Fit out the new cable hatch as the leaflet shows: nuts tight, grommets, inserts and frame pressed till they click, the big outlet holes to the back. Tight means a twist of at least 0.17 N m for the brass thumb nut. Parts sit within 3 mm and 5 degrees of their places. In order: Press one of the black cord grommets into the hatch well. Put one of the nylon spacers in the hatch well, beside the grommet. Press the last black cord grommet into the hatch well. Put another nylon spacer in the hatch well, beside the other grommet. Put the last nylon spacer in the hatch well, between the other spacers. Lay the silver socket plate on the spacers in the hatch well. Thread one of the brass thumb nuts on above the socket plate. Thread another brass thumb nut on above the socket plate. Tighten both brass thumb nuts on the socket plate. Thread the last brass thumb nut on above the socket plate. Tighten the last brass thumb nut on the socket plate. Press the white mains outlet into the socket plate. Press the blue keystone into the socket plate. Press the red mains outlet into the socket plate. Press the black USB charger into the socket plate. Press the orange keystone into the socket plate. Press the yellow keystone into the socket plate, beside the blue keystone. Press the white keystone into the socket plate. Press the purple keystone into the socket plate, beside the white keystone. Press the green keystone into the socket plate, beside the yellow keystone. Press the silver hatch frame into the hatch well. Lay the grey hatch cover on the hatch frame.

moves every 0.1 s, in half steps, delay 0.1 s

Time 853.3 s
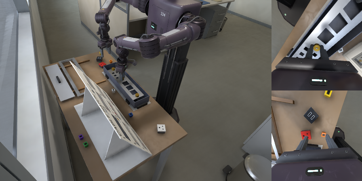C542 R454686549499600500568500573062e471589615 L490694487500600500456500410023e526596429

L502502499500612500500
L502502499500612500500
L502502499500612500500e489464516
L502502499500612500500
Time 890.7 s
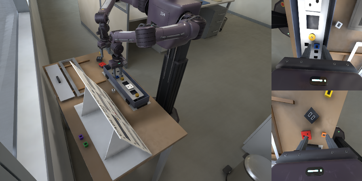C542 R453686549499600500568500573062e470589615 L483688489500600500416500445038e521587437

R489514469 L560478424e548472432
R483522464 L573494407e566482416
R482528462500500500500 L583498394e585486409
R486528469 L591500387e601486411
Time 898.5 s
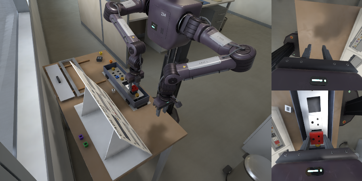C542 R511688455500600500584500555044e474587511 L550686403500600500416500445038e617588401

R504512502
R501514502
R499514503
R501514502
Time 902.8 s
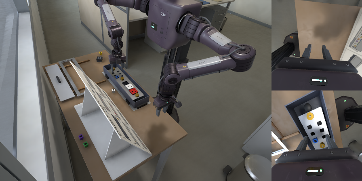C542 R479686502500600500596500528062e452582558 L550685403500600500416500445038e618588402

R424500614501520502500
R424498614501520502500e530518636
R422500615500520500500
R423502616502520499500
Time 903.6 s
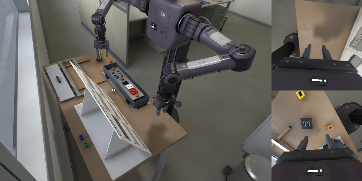C542 R445689550501600499600499498062e468587611 L550685403500600500416500445038e618588402

R470526546501508502500
R483518526501506502500
R494508513
hold
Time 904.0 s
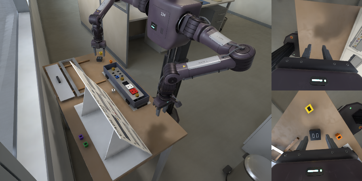C542 R439694559500600500600500492062e471589616 L550686403500600500416500445038e618588402

hold
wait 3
R502500499
hold
hold
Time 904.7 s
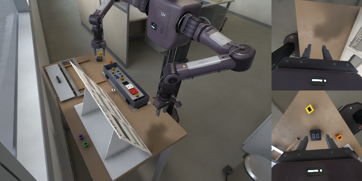C542 R439694559500600500600500492062e471589616 L550686403500600500416500445038e618588402

hold
R499500498
R496502498
R495510496500498500500
R496518498
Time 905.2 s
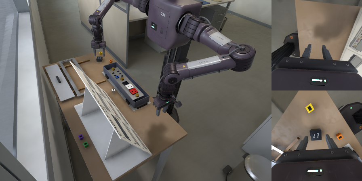C542 R439694559500600500600500492062e471589615 L550686403500600500416500445038e618588402

R497524499e490510487
R500524500e494514490
R503518501
R503512501
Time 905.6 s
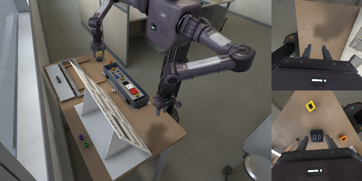C542 R438699558500600500600500493062e469591613 L550686403500600500416500445038e618589402

R501506502
hold
hold
R502498499500500500460
R502498499500500500460
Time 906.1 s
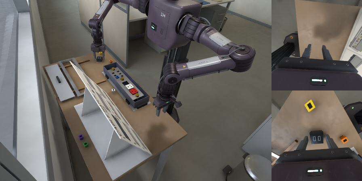C542 R438701558500600500600500493062e468591612 L550686403500600500416500445038e618589402

R501500502500500500460
R501500502
hold
R501498502500500500460
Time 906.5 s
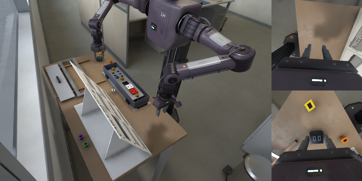C542 R438701558500600500600500493046e468591612 L550686403500600500416500445038e618589402

R503496501500500500490
R508482490500498500490
R517462478500494500490
R533436457500490500500
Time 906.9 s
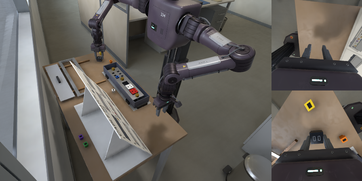C542 R438700557500600500600500494044e468591612 L550686403500600500416500445038e618589402

R549420438500486500500
R564430417500480500500
R575454399500476500500
R581478390500474500500
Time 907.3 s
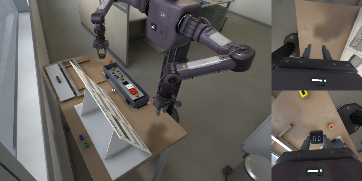C542 R448685544500600500600500505044e466588610 L550685403500600500416500445038e618589402

R585492386499474498500e444488387
R585498386499474498500
R586500387499474498500
R586500387499474498500
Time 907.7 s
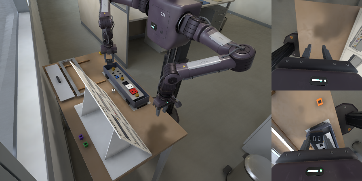C542 R466682519500600500597500525044e454586586 L550686403500600500416500445038e618588401

R585496386498474501500e493492348
R583496389498474501500e511478344
R578498397500476500500e522490363
R565498414499480498500e530504391
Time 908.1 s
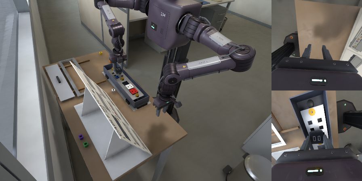C542 R485682493500600500590500543044e453585553 L550686403500600500416500445038e618588402

R551498434497484499500e529504420
R532502460497490499500
R518508480498494501500
R509514492
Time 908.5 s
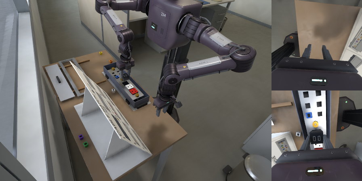C542 R496683478500600500584500554044e458585534 L550686403500600500416500445038e618588402

R502518499
R499516503
R502512503
R502506503
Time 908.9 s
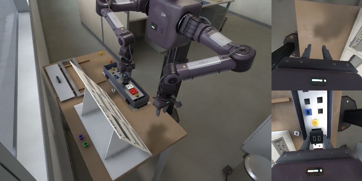C542 R497686476500600500584500555044e459588532 L550686403500600500416500445038e618588402

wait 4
R499498503
hold
R500500504
R500500504
hold
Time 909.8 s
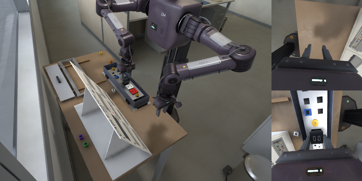C542 R497687476500600500584500555044e459588532 L550686403500600500416500445038e618588402

hold
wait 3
R500506500501498497500
R500514500
R500518500
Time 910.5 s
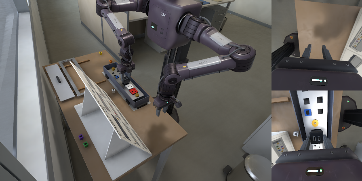C542 R497688476501600500583499555044e459589532 L550686403500600500416500445038e618588402

R501516502
R502514503
R500514504
R499516503
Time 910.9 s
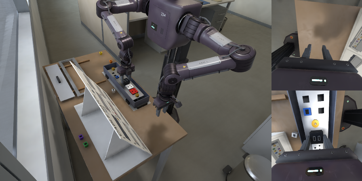C542 R497692476501600500583499556044e459591531 L550686403500600500416500445038e618588402

R501516502
hold
hold
hold
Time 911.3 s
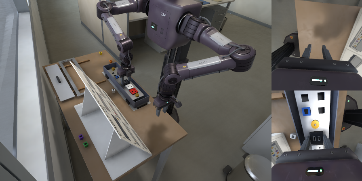C542 R497695476501600500583499556044e460593531 L550686403500600500416500445038e618588402

R499508503
R499516503
R499524503
R499528503
hold
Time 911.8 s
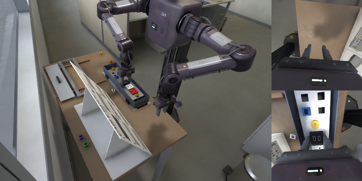C542 R497695476500600500583500556044e460593531 L550685403500600500416500445038e617588401

hold
hold
hold
R499522503
R499514503
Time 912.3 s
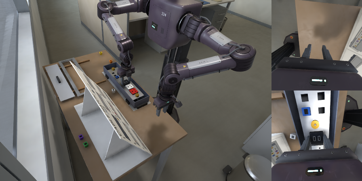C542 R497695476500600500583500556044e460593531 L550686403500600500416500445038e617588401

R499504503
R499496503
R501494502e501488497
Re501488497
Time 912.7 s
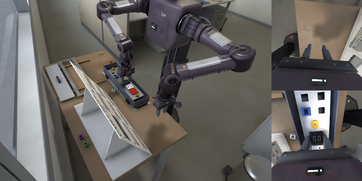C542 R497695476500600500583500556044e460593531 L550686403500600500416500445038e617588401

hold
hold
R501494502500500500510
hold
hold
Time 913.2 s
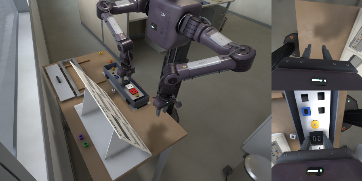C542 R497695476500600500583500556044e460592530 L550686403500600500416500445038e618588402

hold
R500496504
R499486505
R496470509500496500500
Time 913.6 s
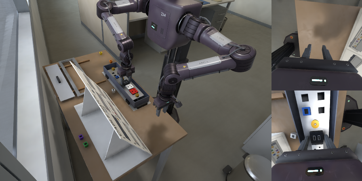C542 R497694476500600500583500556054e460592531 L550686403500600500416500445038e618588402

R489460528500486500500
R480458547500474500500
R467472573500460500500
R457490596500448500500
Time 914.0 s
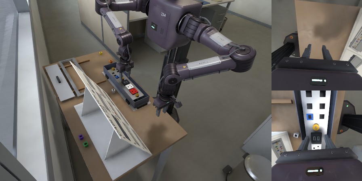C542 R495686481500600500577500564054e457586537 L550686403500600500416500445038e618588402

R448498615499436498500e478472614
R442500628499428498500e488470631
R441500631500426500500
R441500631500424500500
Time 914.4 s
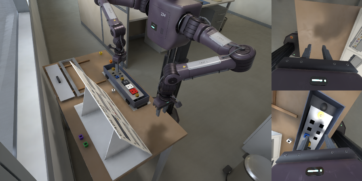C542 R483685505501600500539500592054e452580562 L550686403500600500416500445038e618588402

R442498628500426500500
R444500625500428500500
R450508612500434500500
R459518595500444500500e560546604
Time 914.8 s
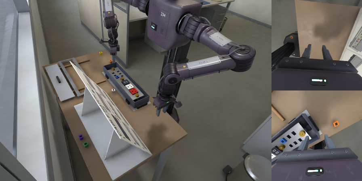C542 R470685533501600499484501599054e460579597 L550686403500600500416500445038e618588402

R467530573501458502500e548548572
R478540553501470502500e531536540 Le496500498
R489536528501484502500e510520513 Le496496498
R497526511500494500500
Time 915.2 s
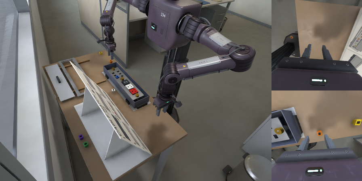C542 R463691550501600499452501588054e471588615 L550685403500600500416500445038e618589402

R499514503500498500500
hold
hold
hold
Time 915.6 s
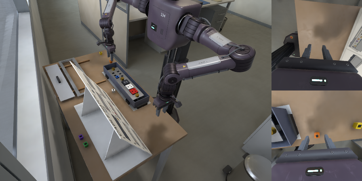C542 R462695551501600500450500587054e471589615 L550686403500600500416500445038e618588402

hold
hold
R503500498
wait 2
R501498502
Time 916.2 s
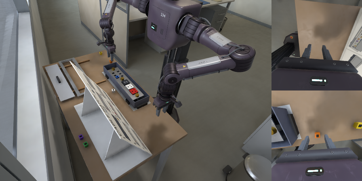C542 R462695551501600500450500587054e470589615 L550686403500600500416500445038e618588402

hold
R501500502500500500484
R502504503
R503508505501502502500e503508501
R504518507e500512500
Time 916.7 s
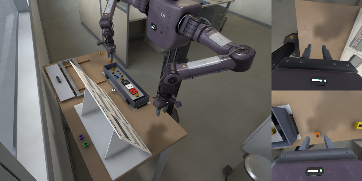C542 R462696551501600500450500587043e470589615 L550686403500600500416500445038e618588402

R503526505e494510494
R502526503e492508491
R501522502e493508492
R500512500e495506496
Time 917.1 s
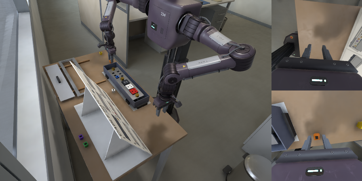C542 R463701552500600501451500587038e470591614 L550686403500600500416500445038e617587401

hold
hold
hold
R501500502500502500462
hold
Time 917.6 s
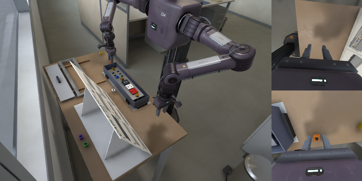C542 R463702552500600500451500587038e470592614 L550686403500600500416500445038e617588402

hold
R503498501
hold
hold
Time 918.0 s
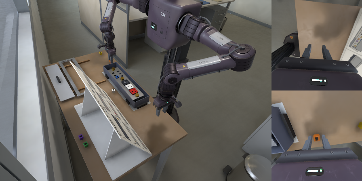C542 R463702552500600500452500588027e470592614 L550686403500600500416500445038e617588401

hold
hold
R501492502
R501478502
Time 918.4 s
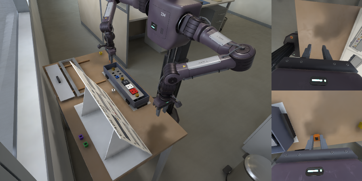C542 R463702552500600500452500588021e470592614 L550686403500600500416500445038e617588401

R506454494500504500500
R510428482500514500500
R518422464500530500500
R529440443500546500500
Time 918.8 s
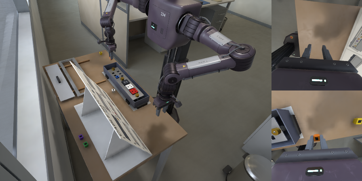C542 R464690549500600500459500591021e472591616 L550685403500600500416500445038e617588401

R539464425500558500500
R546484409500570500500e433492400
R550496400500578500500e433496377
R553500394500584500500e442504365
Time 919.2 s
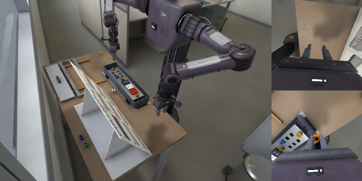C542 R474683528499600500513500599021e458589595 L550686403500600500416500445038e617587401

R555498394500586500500e458496357 Le498500501
R555498397499582498500e475490358
R548498408497574499500e492484374
R538498428498560501500e501494401
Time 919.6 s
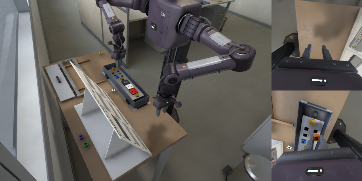C542 R484683507500600500563500578021e452588571 L550686403500600500416500445038e618588402

R527500449500544500500e504504432
R516504469499528498500
R509510483497516499500
R504516495
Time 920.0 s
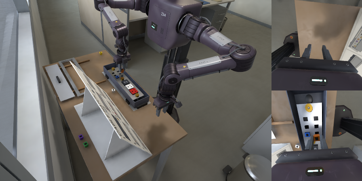C542 R490684497500600500583500556021e452587555 L550686403500600500416500445038e617587402

R501518502
R499516503
R501512502
hold
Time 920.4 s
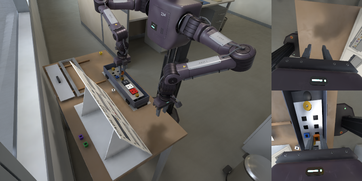C542 R490688496500600500583500555021e452590553 L550686403500600500416500445038e618587402

hold
hold
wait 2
R499498505
hold
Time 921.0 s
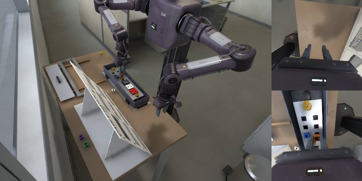C542 R490688496500600499583500555021e452591553 L550686403500600500416500445038e618587402

hold
hold
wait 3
R502508503
R504516502501500502500
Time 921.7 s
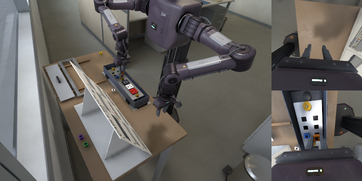C542 R490688497500600499583500555021e452591554 L550686403500600500416500445038e618587402

R504518502
R502514503
R499508503
hold
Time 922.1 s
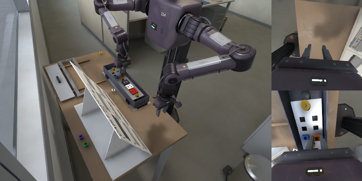C542 R490692497500600500583500555021e453593552 L550686403500600500416500445038e618587402

R499502503
R500502500500500500500
R501502502
R504502502
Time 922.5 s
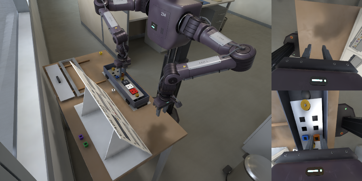C542 R490692497500600500583500555021e453593552 L550686403500600500416500445038e617587401

R502504503
R501504506
R500506504
R499508503
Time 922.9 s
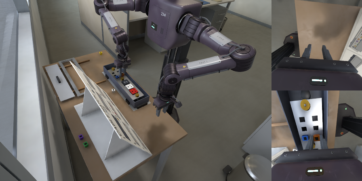C542 R490693497500600500583500555021e453593552 L550686403500600500416500445038e617587401

R501508502
hold
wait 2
R499510503
R499514503
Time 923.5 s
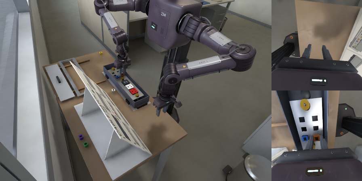C542 R490693497500600500583500555021e453594552 L550686403500600500416500445038e617587401

R500518504
R500522504
hold
hold
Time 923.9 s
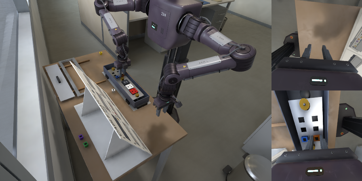C542 R490695497500600500583500555021e453595552 L550686403500600500416500445038e617587401

R501512502
R501508502
R502502503
R502496503
hold
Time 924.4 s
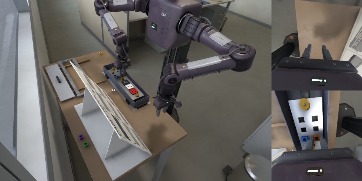C542 R490695497500600500583500555021e453595552 L550686403500600500416500445038e617587401

hold
R501496502500500500517
hold
hold
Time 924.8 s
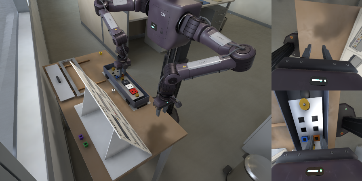C542 R490695497500600500583500555021e453595552 L550686403500600500416500445038e618587402

hold
hold
hold
R500498504
R500488504
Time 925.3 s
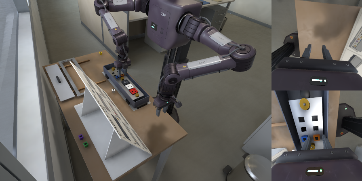C542 R490694497500600500583500555038e453594552 L550686403500600500416500445038e618587402

R500478504
R496470509
R489468521500502500500e496474521
R478480541
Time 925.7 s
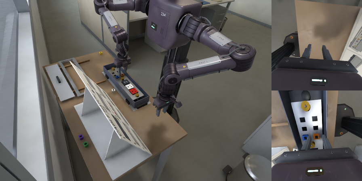C542 R490690497500600500583500555038e452592554 L550686403500600500416500445038e618587402

R464492564500504500500
R448498588500506500500
R437500608500506500500
R431500618500508500500e529490646
